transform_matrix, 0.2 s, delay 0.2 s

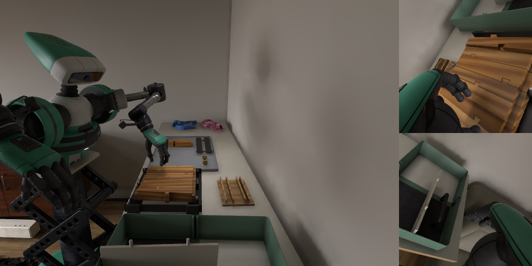R 400 -523 297, 0 0 -100, 100 -2 0, 96, tips 15 -12 123, 21 106 124, 4 106 125, -13 107 122, -28 104 102. L 424 10 144, 2 2 -100, -92 39 -1, 47, tips 15 -16 124, 24 -78 125, 6 -77 125, -10 -41 66, -21 -39 60. Base. Camera 767 -884 566, -17 94 -30, 98 18 0
right matrix: 0.015 1.000 -0.005 0.400 1.000 -0.015 0.002 -0.523 0.002 -0.005 -1.000 0.297; gripper: 0.096; thumb: 0.015 -0.012 0.123; index: 0.021 0.106 0.124; middle: 0.004 0.106 0.125; ring: -0.013 0.107 0.122; little: -0.028 0.104 0.102
left matrix: -0.391 -0.920 0.024 0.424 -0.920 0.392 0.019 0.010 -0.027 -0.014 -1.000 0.144; gripper: 0.047; thumb: 0.015 -0.016 0.124; index: 0.024 -0.078 0.125; middle: 0.006 -0.077 0.125; ring: -0.010 -0.041 0.066; little: -0.021 -0.039 0.060
base: 0.000 0.000 0.000

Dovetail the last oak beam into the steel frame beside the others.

right matrix: 0.015 1.000 -0.005 0.400 1.000 -0.015 0.001 -0.524 0.001 -0.005 -1.000 0.297
left matrix: 0.108 -0.994 0.002 0.455 -0.994 -0.108 0.024 0.126 -0.023 -0.005 -1.000 0.144; thumb: 0.015 -0.015 0.124; middle: 0.006 -0.078 0.125
